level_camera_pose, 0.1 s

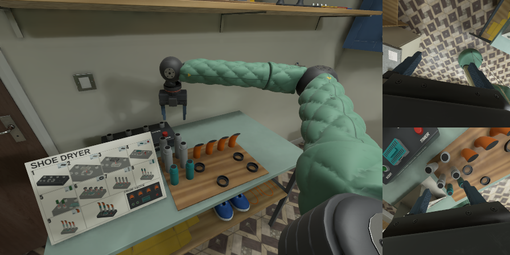R -73 357 639, -1 100 8, 100 0 4, 76. L -834 122 -109, 0 100 0, 81 0 58, 110. Base. Head -35 33. Camera 661, 0 54 84, 100 0 0
R482589410499600508600500504076 L291530223500600500581500558110 B500500500 E500500

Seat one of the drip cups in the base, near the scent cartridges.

R496596406500600509600500497076
